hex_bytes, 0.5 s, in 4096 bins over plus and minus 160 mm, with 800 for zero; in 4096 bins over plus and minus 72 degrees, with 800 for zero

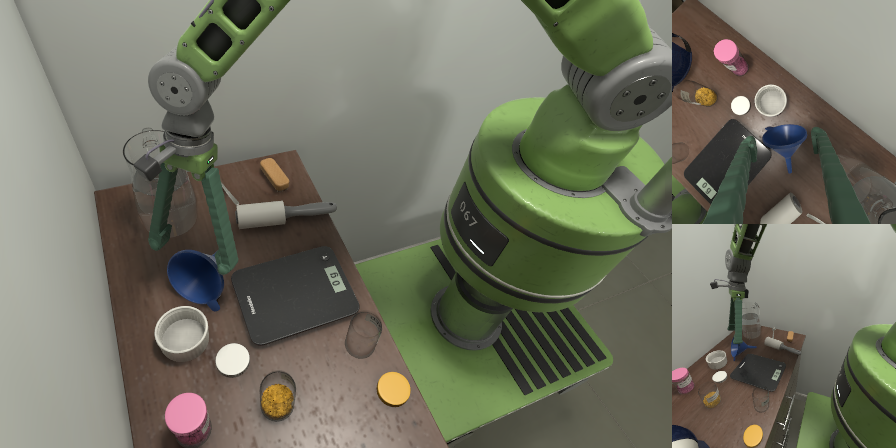R -178 706 482, -6 98 -19, -95 1 33, 109. Camera 836, 8 78 62, 99 -11 0

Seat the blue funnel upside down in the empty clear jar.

7FD7F98467F5802801000
